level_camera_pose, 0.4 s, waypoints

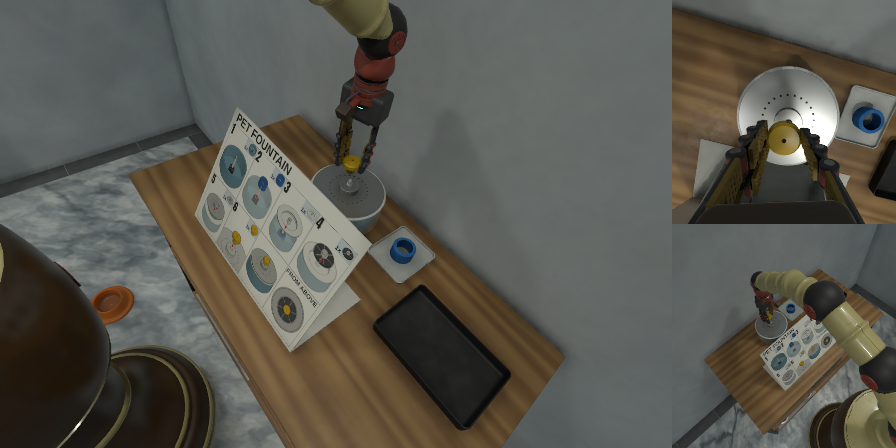R 102 504 578, -1 100 0, 84 1 -54, 41. Base. Camera 687, 10 79 61, 99 -12 0
R526626394499600500584501446041 B500500500

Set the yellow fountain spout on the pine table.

R509617410500600500584500445032 B501500500
